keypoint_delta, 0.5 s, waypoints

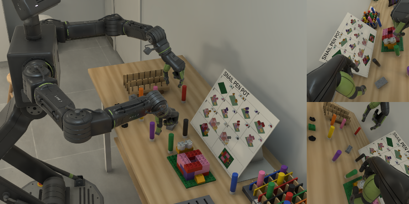R 55 990 1337, 1 100 0, 45 -1 89, 27, tips 16 18 106, 16 76 107, 7 44 74, -10 40 66, -21 39 59. L 103 922 1583, -1 100 0, -87 -1 49, 27, tips 15 -18 124, 15 -75 125, 6 -44 74, -10 -40 66, -21 -39 59. Base. Camera 1143, 1 54 84, 100 -2 0

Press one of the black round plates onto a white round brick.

R499499502498500494502500502t500500500i500500500m500500500r500500500l500500501 L499499501496501502504501497t500500500i500500500m500500500r500500500l501501500 B443605596
